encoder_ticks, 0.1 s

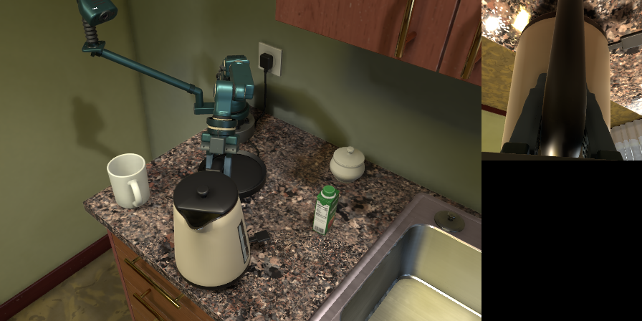R joints -1 49 37 -8 67 17, 481 -59 1194, 44 -11 -89, 25 97 0, 27. Camera 1239 -52 1898, -78 5 -63, 7 100 0
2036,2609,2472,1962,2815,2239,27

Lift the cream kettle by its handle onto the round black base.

2035,2593,2490,1956,2792,2243,0
